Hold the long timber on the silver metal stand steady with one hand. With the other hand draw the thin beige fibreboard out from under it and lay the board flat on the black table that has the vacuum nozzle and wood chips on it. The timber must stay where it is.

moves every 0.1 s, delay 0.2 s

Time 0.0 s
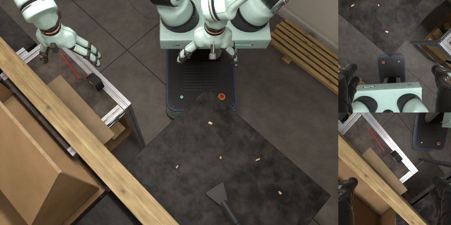C570 R414727380500600500600500499152t500408677i515590678m485590678e454663460 L531726379500600500400500501152t500592677i515409678m485409678e598660437

hold
R499500500500502500500t500504500i500497500m500497500 L499501500500502500500t500496500i500504500m500504500
R497501500500505500500t500507500i500493500m500493500 L497502499499504501500t500493500i500508500m500508500
R494502499500508500500t500510500i500490500m500490500 L493503498497508502500t500490500i500510500m500510500
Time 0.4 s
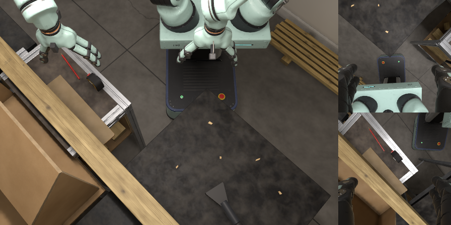C570 R414727380500600500600500498152t500409677i515589678m485589678e454663459 L530726379500600500400500502152t500591677i515411678m485411678e598660437

R491503499500512500500t500510500i500490500m500490500 L490504497496512502500t500490500i500510500m500510500
R489504499500516500500t500509500i500490500m500490500 L487506496495515503500t500491500i500510500m500510500
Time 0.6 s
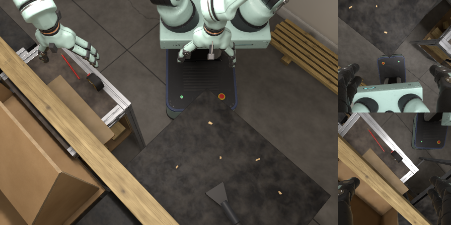C570 R413727380500600500600500492145t500416677i515583679m485583679e454663459 L529727378499600498400499507145t500585677i515418678m485418678e598660437

R487504499500519500500t500507499i500490499m500490499 L485507495494516503500t500493500i500510500m500510500
R486503499500519500500t500506499i500497499m500497499 L484507495494517503500t500494500i500510500m500510500
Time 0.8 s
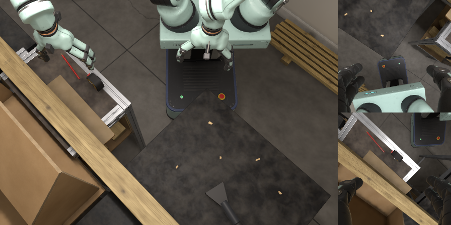C570 R411728380500600500599500484135t500421677i515578679m485578679e453663458 L527728378497600496401498515135t500580677i515422678m485422678e598660437

R487504499500519500500t500505500i500497500m500497500 L484507495494518504500t500494500i500511500m500511500
R487504499500519500500t500499501i500496501m500496501 L484508495493518504500t500493500i500511500m500511500
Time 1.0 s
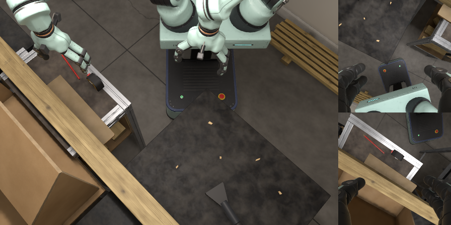C570 R407729380500600500594500467122t500426677i515571678m485571678e452664456 L523730376494599491405497531122t500574677i515430678m485430678e597661437

R487504498500519500500t500509502i500487501m500487501 L484508495493518504500t500493500i500511500m500511500
R487504499500519500500t500500499i500499500m500499500 L484507495493517504500t500492500i500511500m500511500
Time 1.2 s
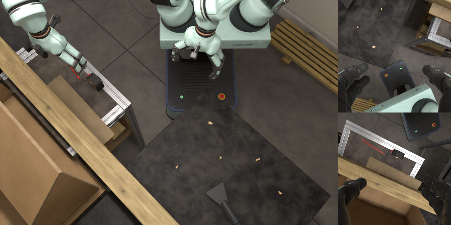C570 R405730379500600500589500454120t500428677i515570678m485570678e451665455 L519732375490599488410496543111t500570677i515437678m485437678e598661436

R486504499500520501500t500501500i500501500m500501500 L484507494493517504500t500492500i500511500m500511500
R486504499500520501500t500498499i500505499m500505499 L484508494492517504500t500491500i500511500m500511500
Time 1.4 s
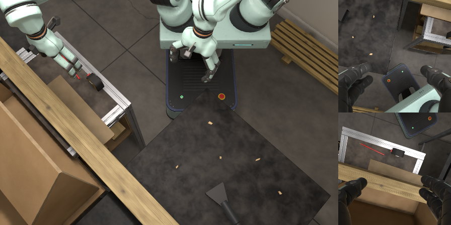C570 R402730379501600500581500442109t500432678i515563679m485563679e450666453 L515733374485598485417496555100t500566677i515444678m485444678e598661436

R487504499500519500500 L483508495492517504500t500491500i500512500m500512500
R487504499500519500500 L483508495491517504500t500491500i500512500m500512500
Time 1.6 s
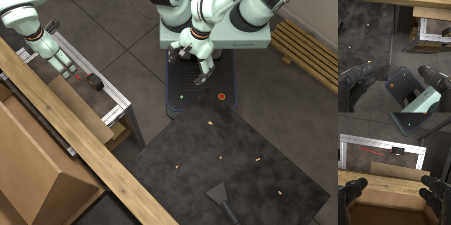C570 R399731379500600500571500430116t500429677i515567679m485567679e449667452 L512735372481596481424497565088t500560677i515450678m485450678e599661435

R486504498500519500500 L483508494491517504500t500491500i500512500m500512500
R487504498499519500500 L483508495491517504500t500491500i500512500m500512500
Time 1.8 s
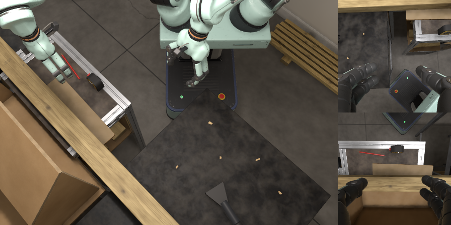C570 R397732379501600501563500423116t500430677i515568678m485568678e449667451 L509736372477595479431499572078t500556677i515456678m485456678e599661435

R487504498499519501500 L484509495491516504500t500490500i500512500m500512500
R486504499500519501500 L483509494490516504500t500489500i500506500m500506500
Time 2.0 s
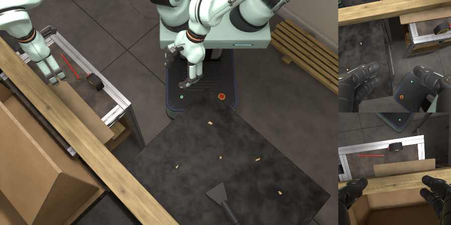C570 R393733378501600500549500413116t500430677i515568678m485568678e447669448 L504738370470592476443503582062t500549677i515465678m485465678e599662433

R486504499500519500500 L483508494490516504500t500489500i500505500m500505500
R486504499500519500500 L482508494489516504500t500489500i500504500m500504500
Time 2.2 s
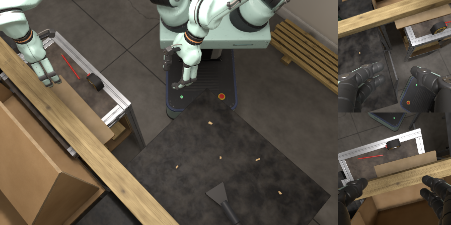C570 R391734378500600500539500408116t500430677i515568678m485568678e447669448 L501740369466590474451507587052t500545677i515470678m485470678e600662433

R486504499500519500500 L482509494489516504500t500489500
R487504499500519500500 L482509494488515504500t500494500
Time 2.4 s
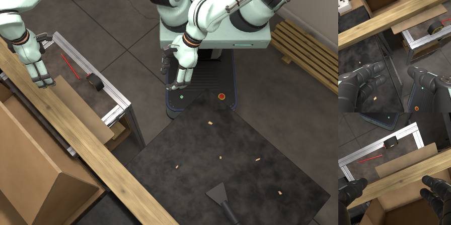C570 R387735378500600500522500402116t500430677i515568678m485568678e445671445 L496742367459586471464514592041t500536677i515473678m485473678e600663431

R487504498500519500500 L483509493488514504500t500498499
R487504499500519500500 L482510494488514504500t500497500
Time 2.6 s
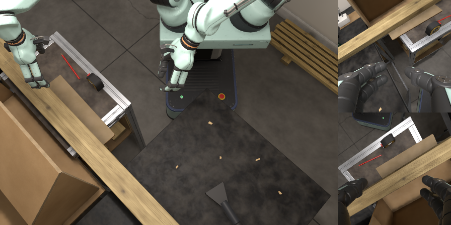C570 R385736378500600500511500401116t500430677i515568678m485568678e444672444 L493743366455584469472519594034t500531677i515474678m485474678e600663430

R487504499500519500500 L482509494487514504500t500497500
R486504499500520501500 L481510494486514504500
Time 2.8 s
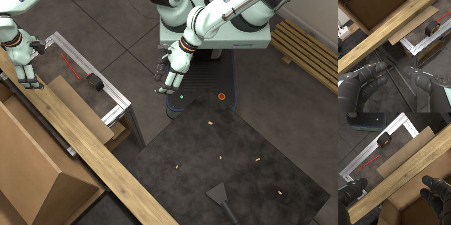C570 R381737377501600500493500400116t500430677i515568678m485568678e442675441 L488746365448579467483529594033t500530677i515475678m485475678e599665427

R486504499500520501500 L481510493486513504500
R487504499500519500500 L481510493485512504500
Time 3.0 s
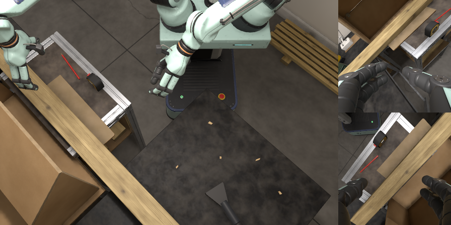C570 R378738377500600500478500402116t500430677i515568678m485568678e441676439 L483748363442574465492538592030t500527677i515475678m485475678e598666426

R487504499500519500500 L481510493485511503500
R488504498499517500500 L481509494486510503500
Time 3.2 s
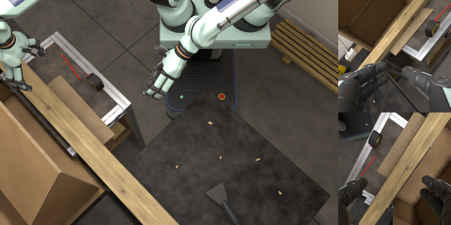C570 R375739377500600500464501407116t500430677i515568678m485568678e440678437 L479750362437568463499548588030t500527677i515475678m485475678e595667425

R489503498499515500500 L484508495487509503500
R490503499500514501500 L486508496488508502500
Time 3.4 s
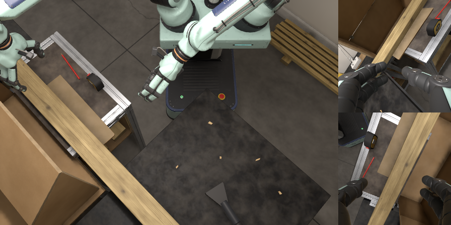C570 R373739377501600500452500412116t500430677i515568678m485568678e438680435 L475752360433563461505557582030t500527677i515475678m485475678e590667426

R490503500500514501500 L485508495487507502500
R490503499500514500500 L482509494485507502500
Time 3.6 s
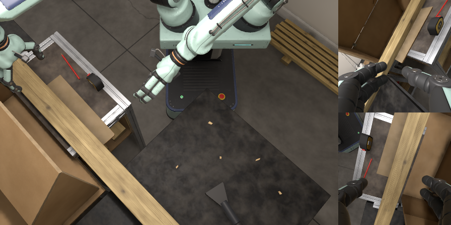C570 R371740376500600500445500416116t500430677i515568678m485568678e438681435 L472753360430559460508562578030t500527677i515475678m485475678e587667427

R491502500500512500500 L480509493483508502500
R494502499500508500500 L480509492482507502500
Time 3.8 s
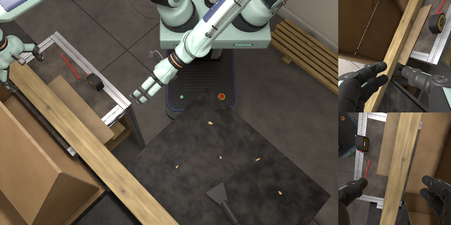C570 R369741376500600500437500423116t500430677i515568678m485568678e437682433 L469755359427554459511569571030t500527677i515475678m485475678e579667431

R498500499500504500500 L481510492481506502500
L480510493481506502500
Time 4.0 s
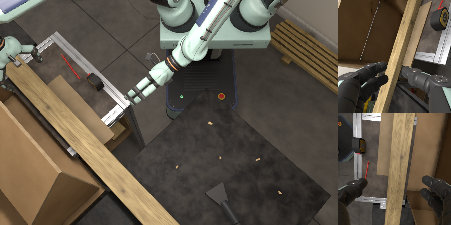C570 R367741376500600500430500429116t500430677i515568678m485568678e435685432 L463758357423546457515580558030t500527677i515475678m485475678e565670437

L479510493481505502500
L479511492481504502500
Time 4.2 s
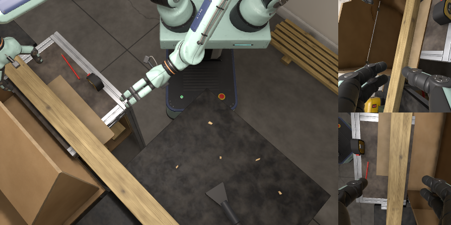C570 R366741376500600500429500430116t500430677i515568678m485568678e435685431 L459759355420539455517587546030t500527677i515475678m485475678e556674439

R501500500 L481510493482504501500
L483510495484503501500
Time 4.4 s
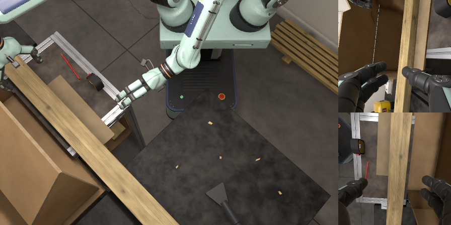C570 R366741376500600500429500430116t500430677i515568678m485568678e435685431 L454761354418532452517593533030t500527677i515475678m485475678e548679441

L488507496487502501500
L491505498491501501500
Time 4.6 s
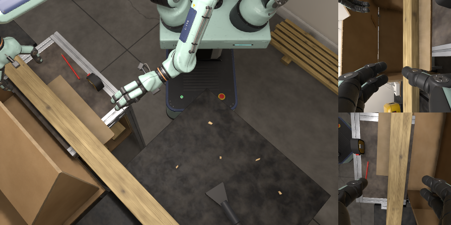C570 R366741376500600500429500430116t500430677i515568678m485568678e435685431 L451763352417527452518596523030t500527677i515475678m485475678e545682441

L496503498
hold
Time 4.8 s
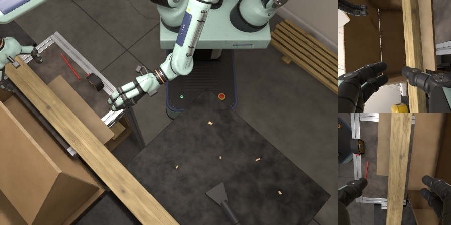C570 R366741376500600500429500430116t500430677i515568678m485568678e435685431 L448764352416523451517597515030t500527677i515475678m485475678e540686441

hold
L500499500499500500500
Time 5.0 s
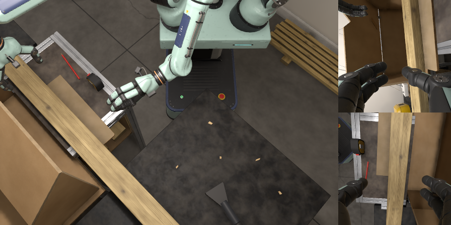C570 R366741376500600500429500430116t500430677i515568678m485568678e435685431 L448765352416521450517598513030t500527677i515475678m485475678e538688441

hold
L500500500500500500500
R500502500 L501502500
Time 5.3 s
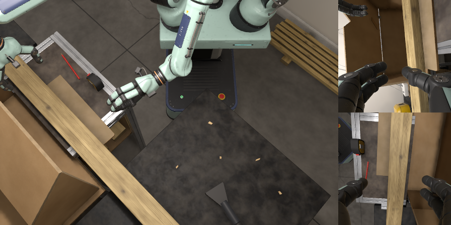C570 R367741376500600500429500430116t500430677i515568678m485568678e435685431 L448764351416521450517598512030t500527677i515475678m485475678e538688441

R500506500e499507501 L501507500e499507501
R500513500e499514501 L500513500e499515502
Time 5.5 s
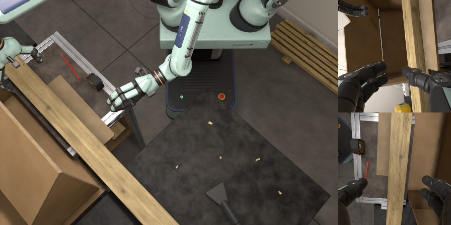C570 R366741376500600500429500430116t500430677i515568678m485568678e435685431 L448765351416521450517598512030t500527677i515475678m485475678e538688441

R500519500e500520500 L499519500e499520501
R500523500e501520501 L500522500e499522499
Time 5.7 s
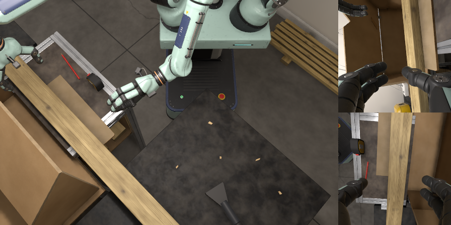C570 R367743376500600500429500430116t500430677i515568678m485568678e435688432 L448767351416521450517598512030t500527677i515475678m485475678e538691441

R501526500e501519501 L501526501e498524498
R501523500e501519501 L500524501e499523499
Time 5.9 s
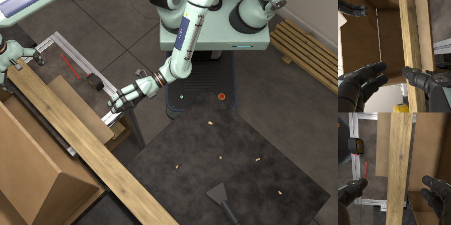C570 R366748376500600500429500430116t500430677i515568678m485568678e435692432 L448771351416521450517598512030t500527677i515475678m485475678e538696441

R500521500e500521501 L500521500e500522500
R500519500e500521500 L500520499e500521500
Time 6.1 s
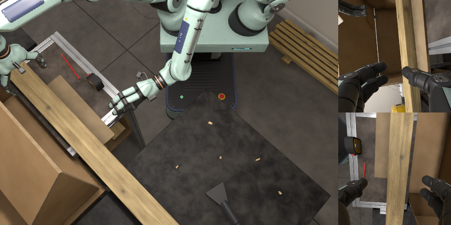C570 R367754376500600500429500430116t500430677i515568678m485568678e435696432 L448777352416521450517598512030t500527677i515475678m485475678e537701441

R500520501e500520500 L501521500e500521499
R500520500e500520500 L500520500e500520500
